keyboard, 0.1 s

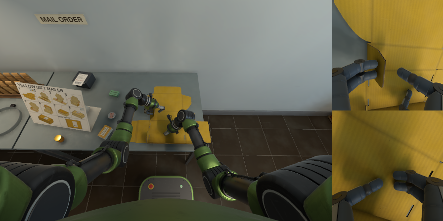R 46 922 372, 0 98 20, 86 -10 49, 18, tips 0 -17 127, 12 18 131, -12 18 130. L -70 870 486, 19 98 5, 98 -19 0, 36, tips 0 26 129, 12 -27 132, -12 -27 132. Base. Head 0 60. Camera 925, 0 87 50, 100 0 0

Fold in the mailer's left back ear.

R> z5 thumb 0 0 1 L> d9 f10 z2 index 0 0 -1
